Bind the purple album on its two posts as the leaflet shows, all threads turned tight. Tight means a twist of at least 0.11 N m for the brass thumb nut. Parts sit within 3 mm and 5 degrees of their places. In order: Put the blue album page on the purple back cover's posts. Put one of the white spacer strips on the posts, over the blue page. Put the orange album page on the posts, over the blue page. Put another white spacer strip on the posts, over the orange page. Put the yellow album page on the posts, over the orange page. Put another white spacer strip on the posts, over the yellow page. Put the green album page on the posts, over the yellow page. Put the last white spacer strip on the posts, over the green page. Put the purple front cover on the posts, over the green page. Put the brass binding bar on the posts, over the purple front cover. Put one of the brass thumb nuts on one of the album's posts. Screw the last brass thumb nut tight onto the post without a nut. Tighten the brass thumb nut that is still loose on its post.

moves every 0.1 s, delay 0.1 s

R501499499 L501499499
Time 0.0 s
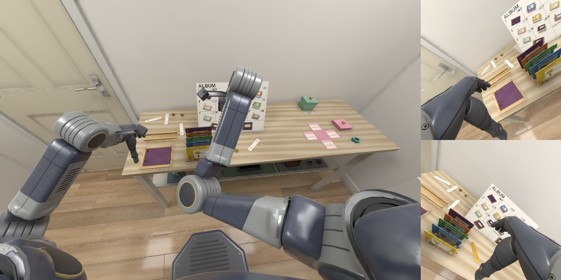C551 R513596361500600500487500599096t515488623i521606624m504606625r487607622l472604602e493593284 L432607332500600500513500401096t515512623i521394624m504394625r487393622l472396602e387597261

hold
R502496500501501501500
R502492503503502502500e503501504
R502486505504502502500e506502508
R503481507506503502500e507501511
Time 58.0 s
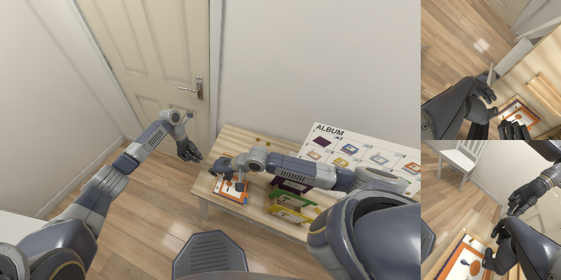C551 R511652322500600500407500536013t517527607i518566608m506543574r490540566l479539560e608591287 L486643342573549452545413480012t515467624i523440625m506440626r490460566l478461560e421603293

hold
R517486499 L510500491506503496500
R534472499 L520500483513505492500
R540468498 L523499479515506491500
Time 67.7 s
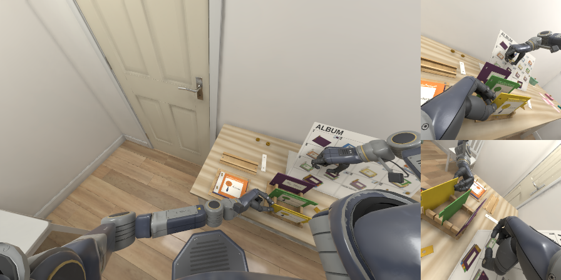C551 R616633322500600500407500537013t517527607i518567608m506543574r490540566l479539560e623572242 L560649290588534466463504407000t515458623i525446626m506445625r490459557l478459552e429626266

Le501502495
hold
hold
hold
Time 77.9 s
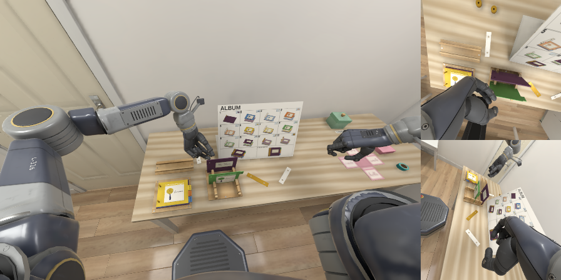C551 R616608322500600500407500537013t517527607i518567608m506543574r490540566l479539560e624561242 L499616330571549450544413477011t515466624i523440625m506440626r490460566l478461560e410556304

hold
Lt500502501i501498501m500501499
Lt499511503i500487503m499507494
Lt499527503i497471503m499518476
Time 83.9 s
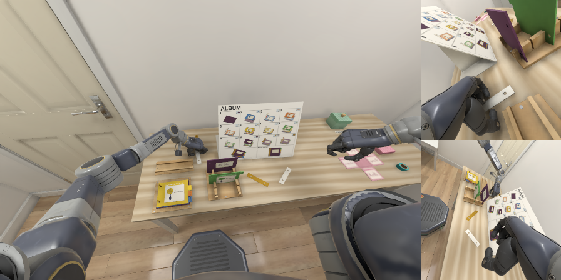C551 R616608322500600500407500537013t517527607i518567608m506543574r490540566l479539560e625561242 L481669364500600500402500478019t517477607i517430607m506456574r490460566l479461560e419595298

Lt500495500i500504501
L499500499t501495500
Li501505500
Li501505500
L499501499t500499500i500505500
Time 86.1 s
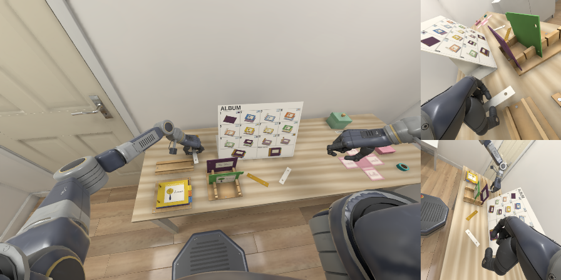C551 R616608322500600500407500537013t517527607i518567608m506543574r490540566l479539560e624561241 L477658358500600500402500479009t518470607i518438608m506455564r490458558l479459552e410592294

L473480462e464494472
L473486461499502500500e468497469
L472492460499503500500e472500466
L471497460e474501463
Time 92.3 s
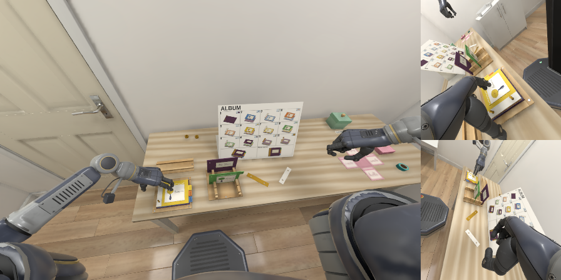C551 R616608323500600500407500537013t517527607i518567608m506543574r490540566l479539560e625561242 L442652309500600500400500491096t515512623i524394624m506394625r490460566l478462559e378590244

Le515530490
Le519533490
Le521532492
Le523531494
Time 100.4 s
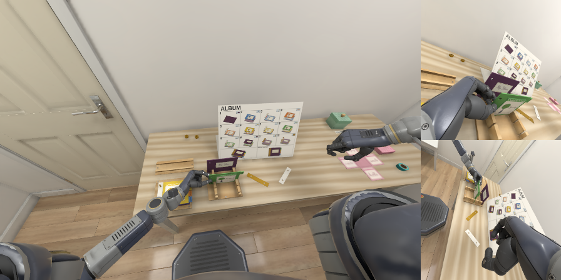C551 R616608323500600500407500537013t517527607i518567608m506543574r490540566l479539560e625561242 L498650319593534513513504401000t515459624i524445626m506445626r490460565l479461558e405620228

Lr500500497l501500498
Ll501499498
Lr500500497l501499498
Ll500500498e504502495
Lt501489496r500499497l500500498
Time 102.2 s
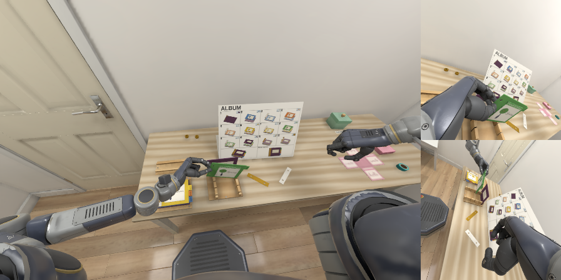C551 R616608323500600500407500537013t517527607i518567608m506543574r490540566l479539560e625561242 L498621319593535513513504401000t515458623i523446625m506446625r490457556l478458551e383592259

L499496499
hold
hold
hold
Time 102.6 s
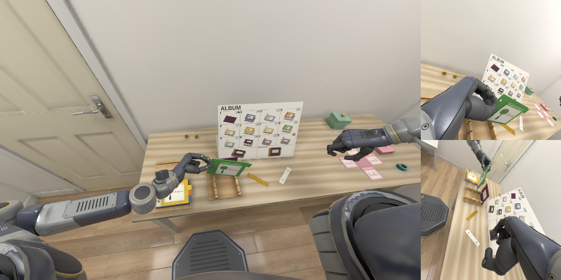C551 R616608323500600500407500537013t517527607i518567608m506543574r490540566l479539560e625561242 L498616318593534513513504401000t515458623i523446625m506446625r490457556l478458551e382588262

hold
hold
L499499499
L499498499499501500500
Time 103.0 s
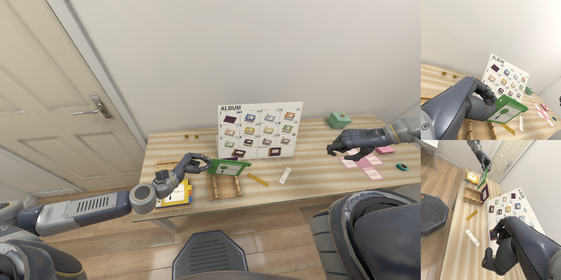C551 R616608323500600500407500537013t517527607i518567608m506543574r490540566l479539560e625561242 L498616318593534513513504401000t515458623i523446625m506446625r490457556l478458551e382588262

L500498500498502500500
L501498500497502500500
L500498500496503501500e499478517
L500498500496503501500t501490496
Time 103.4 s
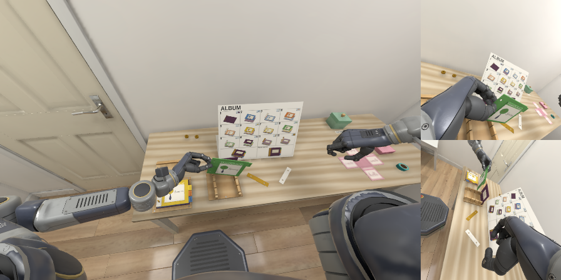C551 R616608323500600500407500537013t517527607i518567608m506543574r490540566l479539560e625561242 L499615319593535510511501401000t515458623i523446625m506446625r490457556l478458551e381585265

L500498501496503501500e501475518
L499498500495503501500e502469520
L499499500494503502500e503466520
L498500500493504502500e506462520
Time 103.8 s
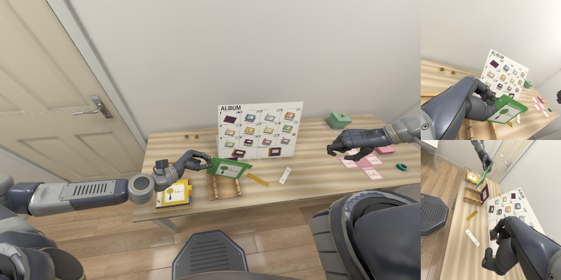C551 R616608323500600500407500537013t517527607i518567608m506543574r490540566l479539560e625561242 L499615319593537502505492400000t515459623i523446625m506446625r490457556l478458551e382569276

L497500500492504502500e508459519
L496501500491504502500e511458517
L495501500490504503500e514457515
L494502499488503504500e516460512
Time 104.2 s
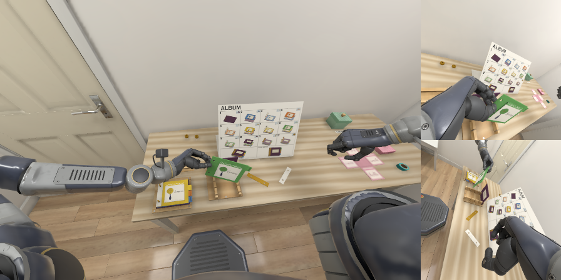C551 R616608323500600500407500537013t517527607i518567608m506543574r490540566l479539560e625560242 L498615319591540493500482402000t515459623i523446625m506446625r490457556l478458551e385555282

L492504499487502504500e514465508
L491506499486502504500e512471505
L489507499485501505500e508481501
L486509499483500506500e498494495
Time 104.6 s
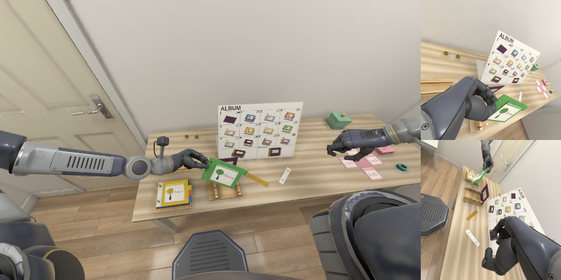C551 R616608323500600500407500537013t517527607i518567608m506543574r490540566l479539560e625561242 L495617319588543480497463407000t515459623i523446625m506446625r490457556l478458551e391539286

L484510498482499506500e488509490
L483510498483498506500e482522487
L482511499484497506500e481530486
L481511499484496506500e485535487
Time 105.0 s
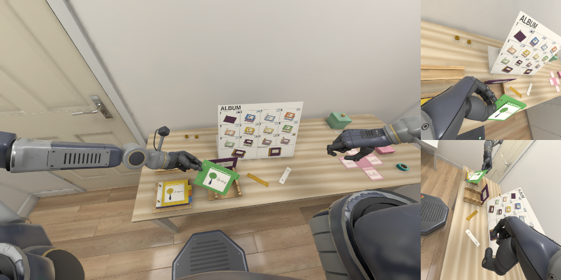C551 R616608322500600500407500537013t517527607i518567608m506543574r490540566l479539560e625561242 L488622318584544470503440420000t515459623i523446625m506446625r490457556l478458551e387542282

L480512498483496506500e485534486
L477512497482495505500e488536486
L475513496482493504500e491536484
L472514495482492504500e493535483
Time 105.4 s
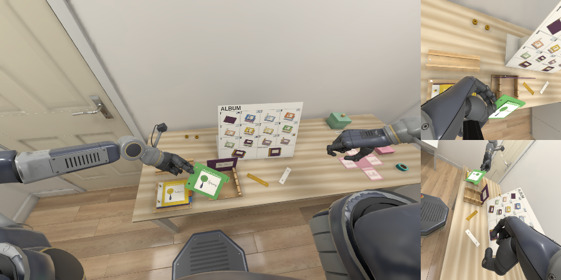C551 R616609323500600500407500537013t517527607i518567608m506543574r490540566l479539560e625561242 L479628318583543465514422439000t515459623i523446625m506446625r490457556l478458551e381557275

L469514495482492504500e494534481
L467514494482492503500e495532479
L466513493484491502500e497530477
L465512492485490501500e498528475
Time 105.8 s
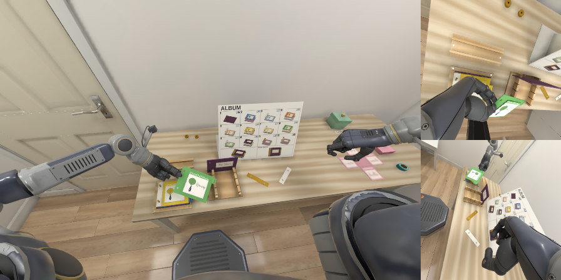C551 R616608322500600500407500537013t517527607i518567608m506543574r490540566l479539560e625561242 L466633316586537465525409466000t515459623i523446625m506446625r490457556l478458551e378572266

L465511491486491501500e499525475
L466509490488491500500e501523476
L469507490490492500500e501518477
L473505491492493500500e502515481
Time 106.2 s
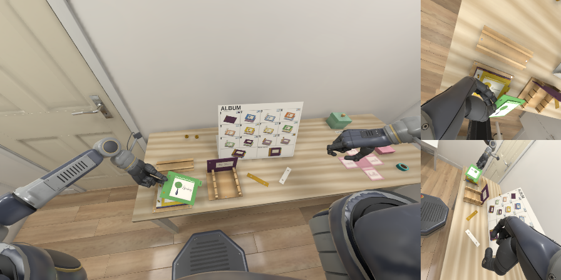C551 R616608323500600500407500537013t517527607i518567608m506543574r490540566l479539560e625561242 L451638313591531471529405490000t515459623i523446625m506446625r490457556l478458551e378584254

L478504492494494500500e502512484
L483502494496496499500e502509488
L489501496497498499500e502506493
L495500497499499500500t500490497
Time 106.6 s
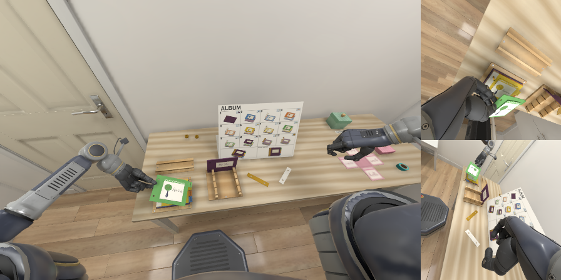C551 R616608323500600500407500537013t517527607i518567608m506543574r490540566l479539560e625561242 L441640310593528477529404502000t515459623i523446625m506446625r490457556l478458551e378589247

hold
hold
hold
hold
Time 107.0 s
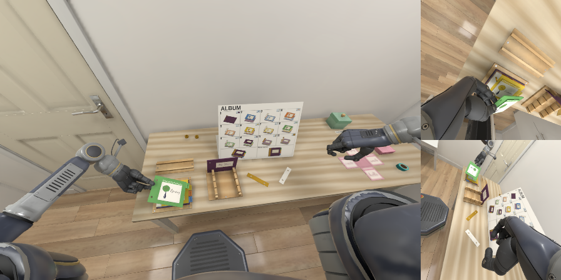C551 R616608323500600500407500537013t517527607i518567608m506543574r490540566l479539560e625561242 L439640309593527477529404504000t514460624i523447625m506447625r490457556l478458551e379590246

L500514499501500502500
L500526500501500504500
L501525500502501507500
L501519499504501510500
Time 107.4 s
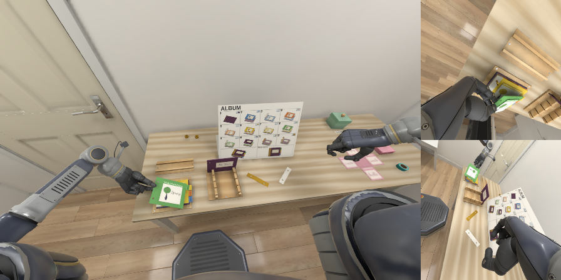C551 R616608323500600500407500537013t517527607i518567608m506543574r490540566l479539560e625561242 L439646309593530478532405503000t514460624i523447625m506447625r490457556l478458551e380592246

L501515499505501512500
L500513499504501511500e497493505
L500508499503501507500e498495504
L500502499
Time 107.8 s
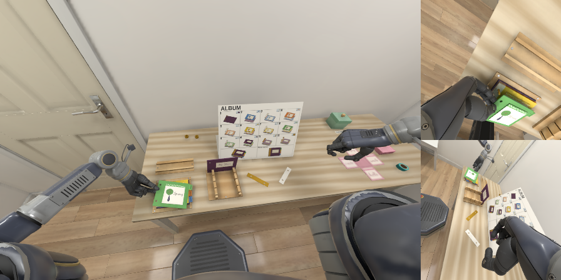C551 R616608323500600500407500537013t517527607i518567608m506543574r490540566l479539560e625561242 L440654309586546478547412497000t514459624i523447625m506446625r490457556l478458551e379591247

hold
hold
L498500499500496500500
L497500499500491500500t502489496
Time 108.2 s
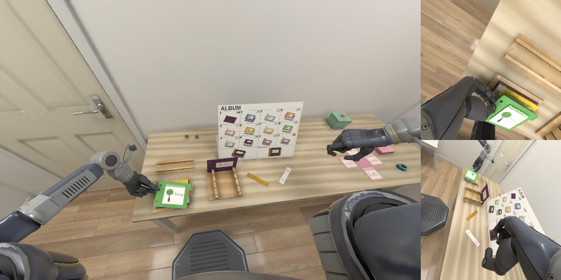C551 R616608323500600500407500537013t517527607i518567608m506543574r490540566l479539560e625561242 L440655309585548478549413495000t514459624i523447625m506446625r490457556l478458551e379591247

L497500499500490500500
L497499500500491500500
L497499500500494500500
hold
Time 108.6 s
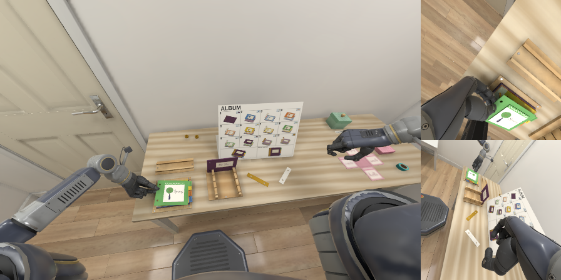C551 R616608323500600500407500537013t517527607i518567608m506543574r490540566l479539560e625561242 L439655310587548490549413502000t514459624i523447625m506446626r490457556l478458551e379592243

hold
L500500499
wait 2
L500500499500497500500
L500501498500495500500
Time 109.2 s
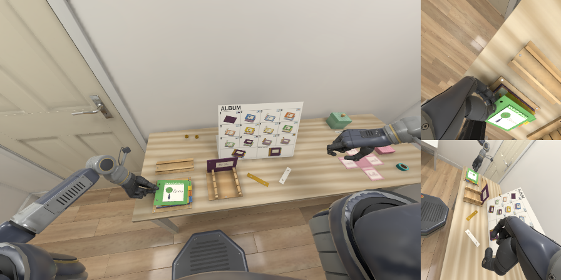C551 R616608323500600500407500537013t517527607i518567608m506543574r490540566l479539560e625561242 L438655310587548492549413503000t514459624i523447625m506446626r490457556l478458551e379592242

L499503498
L499505499
L500505499501500500500
L500505499
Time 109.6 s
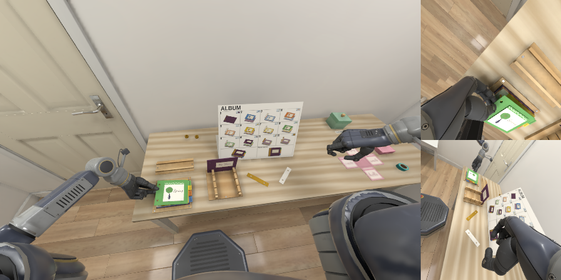C551 R616608323500600500407500537013t517527607i518567608m506543574r490540566l479539560e625561242 L438656310588548496548413505000t514459624i523446625m506446626r490457556l478458551e380593241

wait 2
Lt503490497m500508496
hold
Lt502492498i500504499m499506497
Lt500497499i500501499m499502499
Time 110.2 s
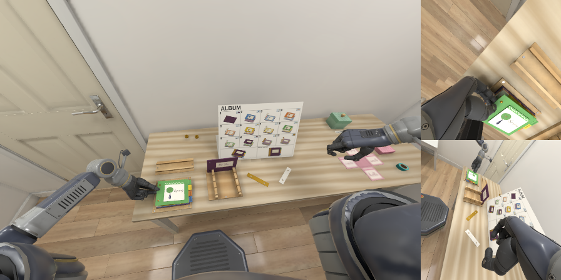C551 R616608323500600500407500537013t517527607i518567608m506543574r490540566l479539560e625561242 L438658310588548496548413505000t514459624i524446625m506445626r490457556l478458551e380594240

L500499499t499501500i500499500m500499500
L499498499t500502500i499498500m500498500
L497498499t500503500i500497500m500497500
L495498499t500504500i500496500m500496500
L493499498
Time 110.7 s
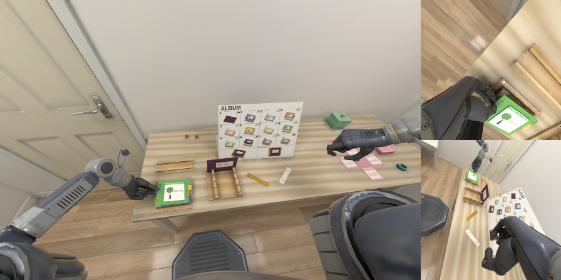C551 R616608323500600500407500537013t517527607i518567608m506543574r490540566l479539560e625561242 L438657310587548496548413505004t514462624i523443625m506443626r490457556l478458551e380594240

L490500497
L487498497t500502500r500501502l500501501e497494496
L485491498t501502500r500502506l501502505
L483483498m500500499r500501504l500501503
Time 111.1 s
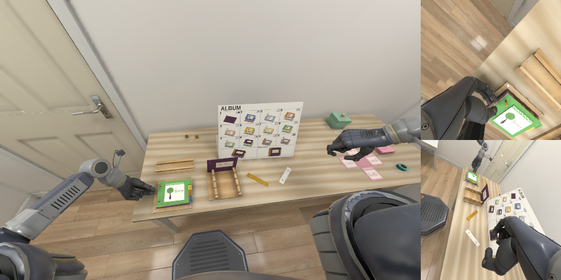C551 R616608323500600500407500537013t517527607i518567608m506543574r490540566l479539560e625561242 L433656309587548496548413505010t514465624i523440625m506440626r490458557l478459552e379592238

L485475497r500503504l501502505
L490471498r500502504l501501504
L495481499l501501504
L498494499
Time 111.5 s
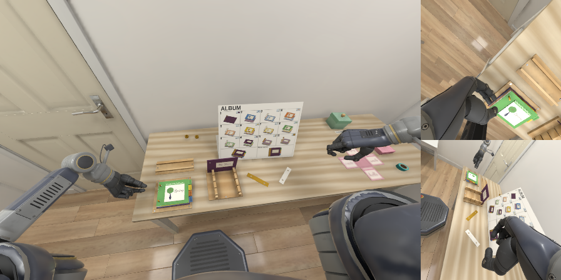C551 R616608323500600500407500537013t517527607i518567608m506543574r490540566l479539560e625561242 L427646309587549496549413505011t515466624i523440625m506440625r490461563l479461558e377587236

Li500499500r500500502
L500500499t500501500l500500501
Lr500499501
Lr500499501
hold
L500500499
hold
L500500499
hold
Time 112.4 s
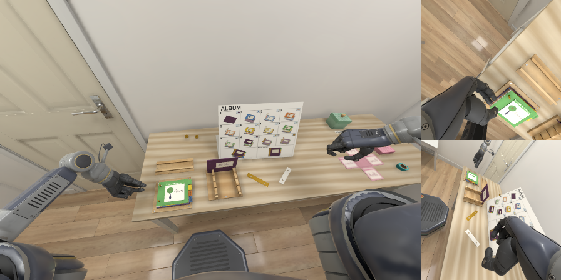C551 R616608323500600500407500537013t517527607i518567608m506543574r490540566l479539560e625561242 L427645309587548496548413505012t515467624i523439625m506440625r490460566l479461560e377587236

L500500499
R495510501500502500500t499497499i499504499 L491499501
R487530505500506500500 L475497505e497493502
R481543508500509500500 L465495508e496490504
R480545510500510500500t500499500i500501500 L462495509e497492505
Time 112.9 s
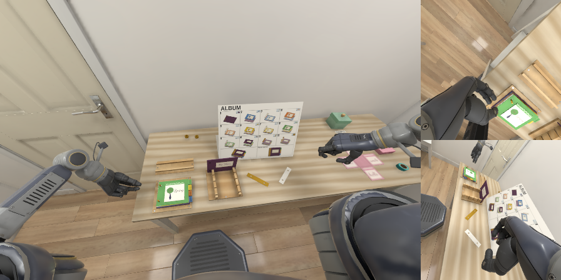C551 R612617325500600500410500543018t517524606i517570607m506543574r490540566l479539560e625564242 L420645310587548496548413505012t515467624i523439625m506440625r490460566l479461560e376585236

R480545510501509500500 L471497506e498494505
R480546509501509500500 L487498502
R481546508500510500500e495523502
R481546509500509500500e495521504
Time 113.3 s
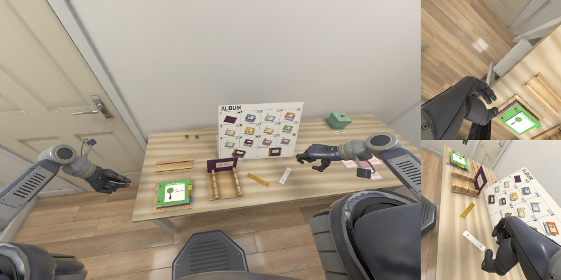C551 R604638329500600500417500556018t517524606i517570607m506543574r490540566l479539560e623575242 L411644313588548496548413505012t515467624i523439625m506440625r490460566l479461560e375583238

R483545508501508500500e494522506
R486544506501506500500e493523505
R491533503501504499500
R497515501
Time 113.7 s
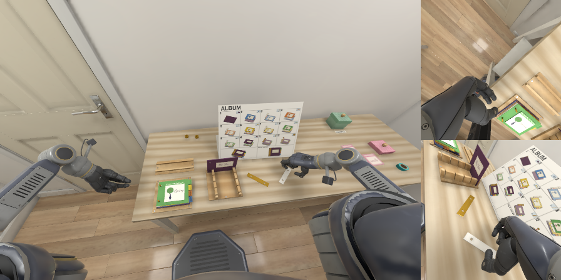C551 R596658333500600500424500565018t517524606i517570607m506543574r490540566l479539560e620585244 L411643313587548496548413505012t515467624i523439625m506440625r490460566l479461560e375582238

hold
hold
hold
R500499499
R500501499
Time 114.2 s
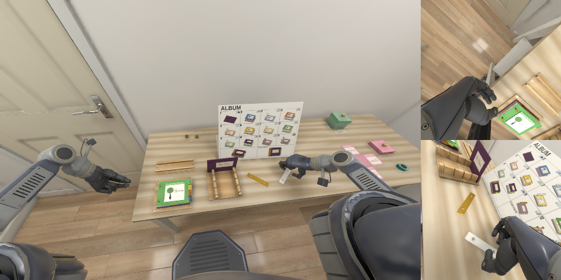C551 R596660333501600500424500565018t517524606i517570607m506543574r490540566l479539560e620587244 L411643313587548496548413505012t515467624i523439625m506440625r490460566l479461560e375583238

R500511499
R500521499
R500521499
R500515499
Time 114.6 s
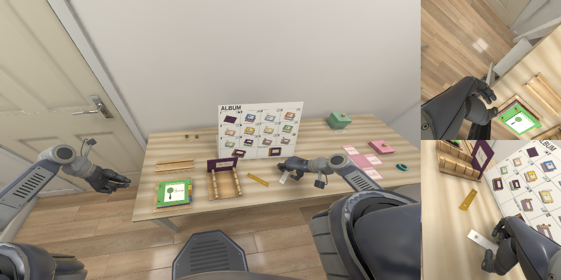C551 R596666333500600500424500565018t517524606i517570607m506543574r490540566l479539560e618590245 L411643313587548496548413505012t515467624i523439625m506440625r490460566l479461560e375583238

R500508499
hold
hold
Rt501504501i500497501
Ri500496501
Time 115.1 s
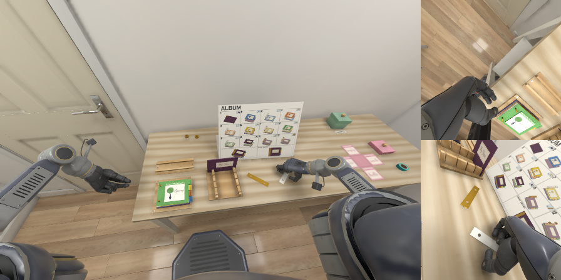C551 R596669333501600500424500565018t517524606i517570607m506543574r490540566l479539560e617593246 L411643313587548496548413505012t515467624i523439625m506440625r490460566l479461560e375583238

Rt500504500i500496500
Ri500495500
Rt500502499i500495500
Rt500502500i500496501
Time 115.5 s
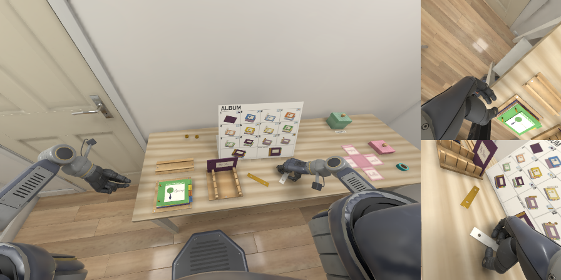C551 R596669333501600500424500565011t517528606i517566607m506543574r490540566l479539560e617593246 L411643313588548496548413505012t515467624i523439625m506440625r490460566l479461560e375583238

Rt500502500i500496500
Rt500503500i500495500
Rt500501499i500498499
Rt501504498i501495498m500500497r500500497l500500498
